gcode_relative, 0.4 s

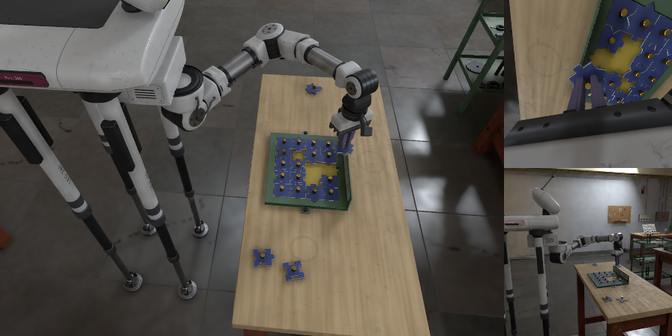R 721 -4 117, 0 0 -100, -85 -52 0, 11. Base. Camera 510 -759 916, -6 62 -78, 100 9 0

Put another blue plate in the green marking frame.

G91 G1 X-53.5 Y-13.3 Z-33.0 A0.1 B-0.1 C-36.5 S0.0
